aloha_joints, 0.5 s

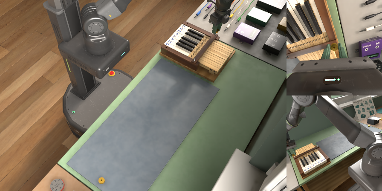R joints -48 54 63 1 63 -121, 522 417 110, 0 1 -100, 20 98 1, 25. Torso joints 405. Base. Camera 918 -766 1258, -33 45 -83, 81 59 -1
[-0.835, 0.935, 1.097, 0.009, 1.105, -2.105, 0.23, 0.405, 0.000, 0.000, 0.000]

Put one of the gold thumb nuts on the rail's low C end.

[-0.836, 0.946, 1.102, 0.000, 1.092, -2.100, 0.00, 0.405, 0.000, 0.000, 0.000]
